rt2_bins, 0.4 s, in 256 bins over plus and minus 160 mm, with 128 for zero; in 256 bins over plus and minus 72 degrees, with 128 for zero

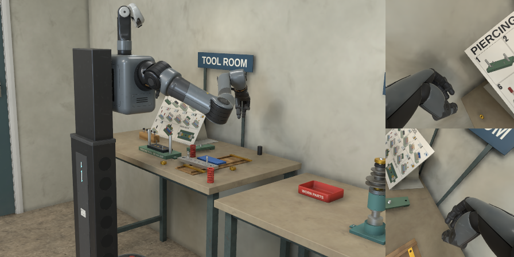R 579 -208 1014, 0 -1 -100, 88 48 0, 18, tips 17 29 124, 25 64 125, 6 64 124, -13 40 67. L 631 614 1011, 5 -1 -100, -100 0 -5, 18, tips 17 -30 123, 25 -65 125, 6 -64 125, -13 -40 66. Base. Camera -990 -1735 1393, 63 75 -20, 77 -64 1

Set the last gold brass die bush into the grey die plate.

0 128 128 128 128 128 128 207 128 128 128 128 128 128 128 128 128 128 128 128 128 127 119 128 128 128 206 128 128 128 128 128 128 128 128 128 128 128 128 129 128 128
